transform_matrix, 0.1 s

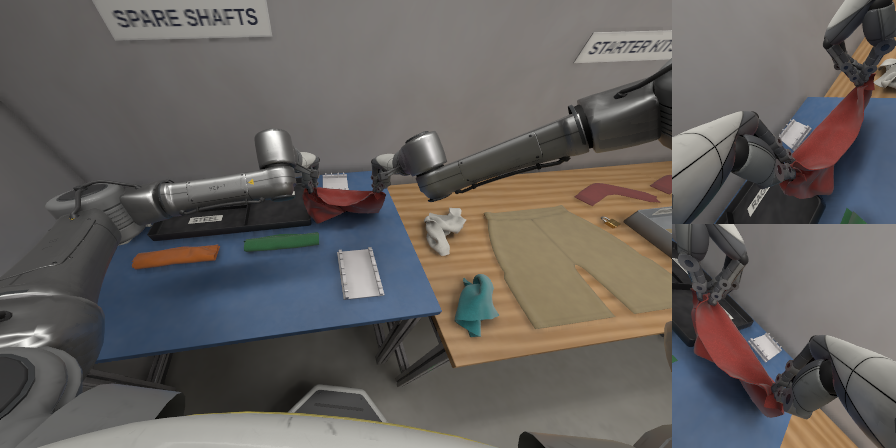R 697 -76 179, 11 2 -99, 90 43 11, 0, tips 18 46 131, 25 52 135, 5 49 135, -12 52 131. L 677 131 186, 11 1 -99, -96 25 -11, 0, tips 17 -42 135, 25 -54 136, 8 -54 135, -11 -52 132. Base. Head 5 48. Camera 136 7 629, 66 6 -75, 9 -100 0
right matrix: -0.429 0.896 0.113 0.697 0.903 0.430 0.016 -0.076 -0.034 0.109 -0.993 0.179; gripper: 0.000; thumb: 0.018 0.046 0.131; index: 0.025 0.052 0.135; middle: 0.005 0.049 0.135; ring: -0.012 0.052 0.131
left matrix: -0.250 -0.962 0.113 0.677 -0.968 0.252 0.005 0.131 -0.034 -0.108 -0.994 0.186; gripper: 0.000; thumb: 0.017 -0.042 0.135; index: 0.025 -0.054 0.136; middle: 0.008 -0.054 0.135; ring: -0.011 -0.052 0.132
base: 0.000 0.000 0.000
head: 0.087 0.838

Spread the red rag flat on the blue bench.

right matrix: -0.407 0.901 0.148 0.692 0.912 0.410 0.009 -0.078 -0.053 0.139 -0.989 0.205; thumb: 0.021 0.075 0.115; index: 0.018 0.030 0.123; middle: 0.005 0.039 0.128; ring: -0.012 0.051 0.131
left matrix: -0.269 -0.952 0.148 0.677 -0.962 0.274 0.010 0.136 -0.050 -0.140 -0.989 0.207; thumb: 0.023 -0.086 0.111; index: 0.019 -0.031 0.124; middle: 0.006 -0.044 0.129
